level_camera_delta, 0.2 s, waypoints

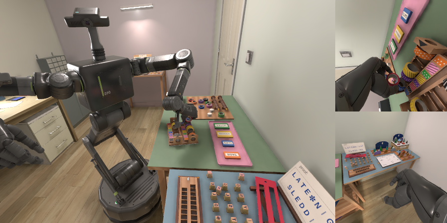R -359 263 300, 39 88 27, 57 0 -82, 21, tips 15 21 125, 15 71 125, 6 43 75, -10 40 66, -21 39 60. L 98 461 778, -4 77 64, -100 0 -6, 24, tips 15 -19 124, 15 -72 125, 7 -45 62, -10 -43 56, -22 -42 51. Base. Camera 547, -3 46 89, 100 6 0

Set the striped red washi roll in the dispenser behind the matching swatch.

R500500500500500500499t500500500i500500500m500500500r500500500l500500500 L499508500500500500484t501483497i502515496m500501501r500500500l501500501 B500500500
